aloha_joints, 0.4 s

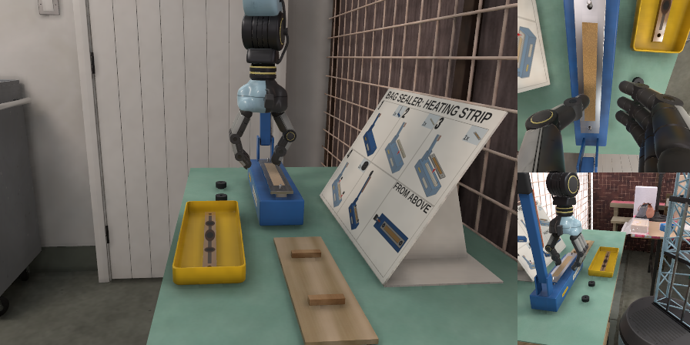R joints 8 62 12 104 -34 18 -110, 677 15 868, 0 1 -100, -77 64 1, 48, tips 0 -37 176, 30 34 178, 0 34 178, -30 34 178. Torso joints 733. Camera -19 -658 1094, 69 67 -27, 70 -71 2
[0.147, 1.077, 0.207, 1.818, -0.598, 0.311, -1.916, 0.32, 0.000, -0.037, 0.176, 0.030, 0.034, 0.178, 0.000, 0.034, 0.178, -0.030, 0.034, 0.178, 0.733]

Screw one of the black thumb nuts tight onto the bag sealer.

[0.033, 1.098, 0.238, 1.789, -0.560, 0.351, -1.828, 0.19, 0.000, -0.027, 0.174, 0.030, 0.028, 0.177, 0.000, 0.029, 0.177, -0.030, 0.028, 0.177, 0.732]
